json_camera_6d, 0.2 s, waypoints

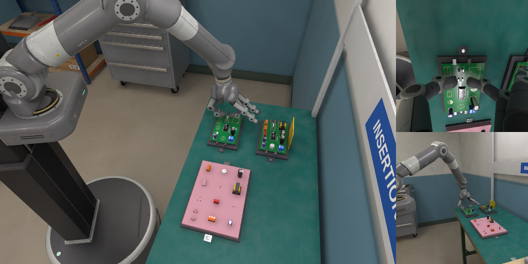R 129 -68 1113, 17 71 69, 94 9 -33, 18, tips 0 -21 158, 30 122 160, 0 20 160, -30 124 157. Camera 811, -4 -69 -73
{"arm": {"position": [0.129, -0.068, 1.113], "rotation": [0.298, -0.702, 0.647, 0.939, 0.095, -0.330], "gripper": 0.018, "thumb": [0.000, -0.021, 0.158], "index": [0.030, 0.122, 0.160], "middle": [0.000, 0.020, 0.160], "ring": [-0.030, 0.124, 0.157]}}

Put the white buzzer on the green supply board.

{"arm": {"position": [0.128, -0.060, 1.092], "rotation": [0.451, -0.661, 0.599, 0.879, 0.213, -0.427], "gripper": 0.024, "thumb": [0.000, -0.025, 0.157], "index": [0.030, 0.126, 0.156], "middle": [0.000, 0.022, 0.160], "ring": [-0.030, 0.124, 0.157]}}
